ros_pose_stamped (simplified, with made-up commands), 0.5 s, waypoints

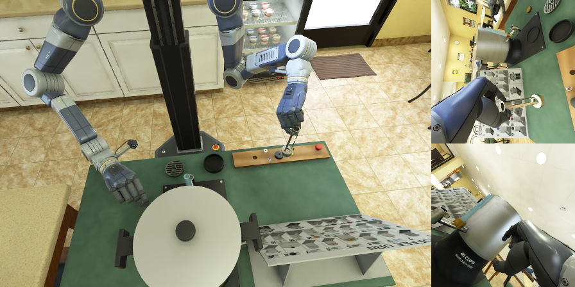R 568 -81 185, 68 41 -61, 39 50 77, 30, tips 15 15 124, 15 78 125, 7 44 74, -10 40 66, -21 39 59. L 400 397 255, 44 37 -82, -64 77 1, 10, tips 15 -29 124, 15 -63 125, 7 -45 62, -10 -43 56, -22 -42 51. Base. Camera 830 113 807, -59 4 -81, 10 100 -2
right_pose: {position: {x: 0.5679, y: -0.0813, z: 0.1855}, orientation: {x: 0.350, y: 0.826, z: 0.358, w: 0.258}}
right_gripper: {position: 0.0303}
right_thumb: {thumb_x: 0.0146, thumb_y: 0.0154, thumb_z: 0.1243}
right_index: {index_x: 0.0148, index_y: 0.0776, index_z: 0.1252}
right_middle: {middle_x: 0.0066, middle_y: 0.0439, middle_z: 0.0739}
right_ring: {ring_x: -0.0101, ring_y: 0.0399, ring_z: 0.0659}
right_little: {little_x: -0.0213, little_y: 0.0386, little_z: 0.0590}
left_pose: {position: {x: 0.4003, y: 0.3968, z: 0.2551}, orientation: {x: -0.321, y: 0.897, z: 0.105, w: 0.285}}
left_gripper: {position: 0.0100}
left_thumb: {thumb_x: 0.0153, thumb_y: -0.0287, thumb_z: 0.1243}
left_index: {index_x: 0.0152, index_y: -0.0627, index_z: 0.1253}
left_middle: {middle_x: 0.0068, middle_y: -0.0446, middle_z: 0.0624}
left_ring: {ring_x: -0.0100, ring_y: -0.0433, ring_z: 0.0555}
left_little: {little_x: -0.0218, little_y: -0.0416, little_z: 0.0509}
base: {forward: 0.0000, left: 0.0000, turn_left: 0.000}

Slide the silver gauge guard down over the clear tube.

right_pose: {position: {x: 0.5679, y: -0.0812, z: 0.1855}, orientation: {x: 0.350, y: 0.826, z: 0.358, w: 0.258}}
right_gripper: {position: 0.0302}
right_thumb: {thumb_x: 0.0147, thumb_y: 0.0162, thumb_z: 0.1242}
right_index: {index_x: 0.0148, index_y: 0.0772, index_z: 0.1252}
right_middle: {middle_x: 0.0066, middle_y: 0.0439, middle_z: 0.0740}
right_ring: {ring_x: -0.0102, ring_y: 0.0398, ring_z: 0.0659}
right_little: {little_x: -0.0212, little_y: 0.0389, little_z: 0.0582}
left_pose: {position: {x: 0.4650, y: 0.2404, z: 0.3605}, orientation: {x: -0.259, y: 0.918, z: 0.082, w: 0.291}}
left_gripper: {position: 0.0000}
left_thumb: {thumb_x: 0.0163, thumb_y: -0.0414, thumb_z: 0.1211}
left_index: {index_x: 0.0171, index_y: -0.0506, index_z: 0.1216}
left_middle: {middle_x: 0.0068, middle_y: -0.0448, middle_z: 0.0625}
left_ring: {ring_x: -0.0101, ring_y: -0.0436, ring_z: 0.0553}
left_little: {little_x: -0.0213, little_y: -0.0412, little_z: 0.0518}
base: {forward: 0.0000, left: 0.0001, turn_left: 0.000}
